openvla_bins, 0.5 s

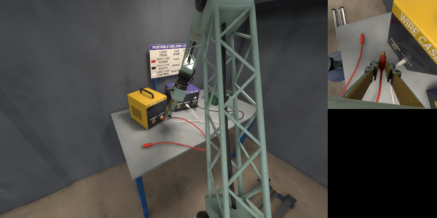R 29 54 913, -34 84 42, -8 -47 88, 23. Base. Camera 678, 0 -84 -54

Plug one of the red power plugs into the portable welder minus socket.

164 106 159 132 191 167 0 128 128 128
